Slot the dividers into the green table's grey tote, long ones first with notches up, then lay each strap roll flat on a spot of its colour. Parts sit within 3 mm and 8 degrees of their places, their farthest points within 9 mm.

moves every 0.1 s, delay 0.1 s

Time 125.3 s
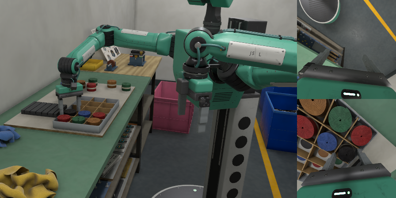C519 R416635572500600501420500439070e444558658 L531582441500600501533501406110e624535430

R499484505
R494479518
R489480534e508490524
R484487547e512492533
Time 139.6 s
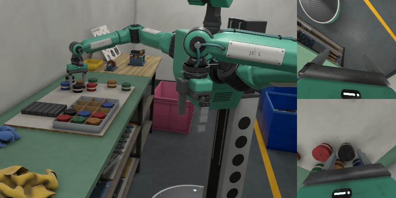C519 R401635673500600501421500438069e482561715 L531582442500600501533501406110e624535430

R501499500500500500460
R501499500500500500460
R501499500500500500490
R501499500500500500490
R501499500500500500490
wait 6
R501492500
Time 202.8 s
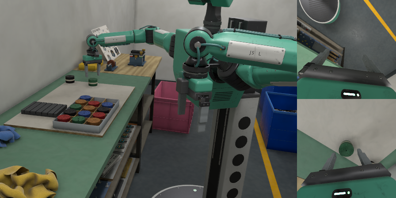C519 R416630708501600501421501438070e506564728 L531582442500600501533501406110e624535430

R501512499
R501510500
R501506500
R501503500
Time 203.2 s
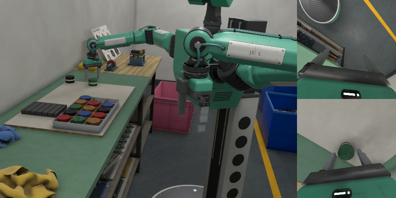C519 R416635708500600501421501438070e506564728 L531582442500600501533501406110e624535430

hold
hold
R501499500500500500460
R501499500500500500460
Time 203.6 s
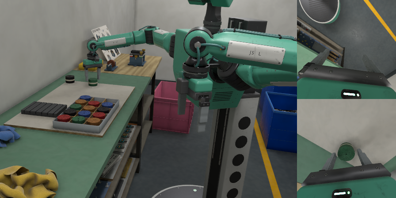C519 R416635708500600501421501438057e506564728 L531582442500600501533501406110e624535430

R500499500500500500460
R501499500500500500490
R501499500500500500490
R501499500500500500490
hold
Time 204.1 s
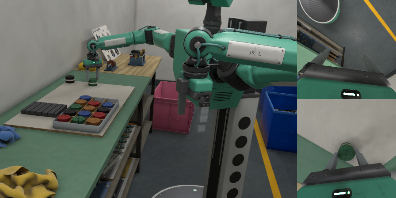C519 R416635708500600501421501438056e506564728 L531582442500600501533501406110e624535430

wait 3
R501492500
R501482499
R504468493
R508460484
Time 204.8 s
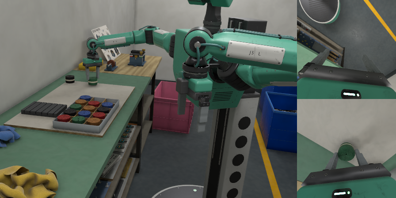C519 R416631708500600501421501438056e507564729 L531582442500600501533501406110e624535430

R514468469
R519482456
R522493448499500500500
R523498447
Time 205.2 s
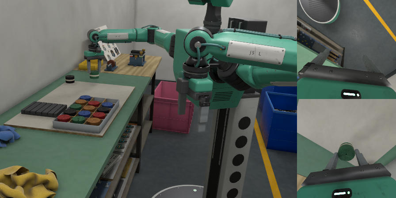C519 R422619694500600501421501438056e509563729 L532582442500600501533501406110e624535430

R524499447
R524500446
R524500446
R523499447
